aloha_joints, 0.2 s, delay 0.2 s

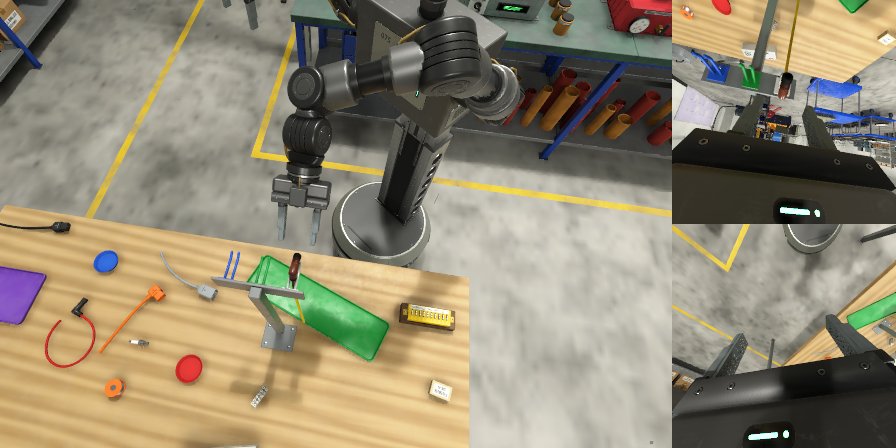R joints -10 147 35 111 -75 56 143, 392 -352 1433, 0 0 -100, 0 100 0, 110. L joints 136 0 -138 86 -69 9 -158, 671 213 1356, 56 44 -71, -62 79 0, 55. Torso joints 891. Base. Camera 825 489 2046, -30 -32 -90, -74 67 1
[2.379, 0.003, -2.408, 1.502, -1.198, 0.153, -2.765, 0.50, -0.179, 2.560, 0.614, 1.940, -1.314, 0.972, 2.497, 1.00, 0.891, 0.000, 0.000, 0.000]

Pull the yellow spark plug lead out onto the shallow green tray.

[2.283, 0.026, -2.459, 1.435, -1.144, 0.088, -2.791, 0.36, -0.180, 2.560, 0.614, 1.939, -1.313, 0.972, 2.497, 1.00, 0.891, 0.000, 0.000, -0.001]
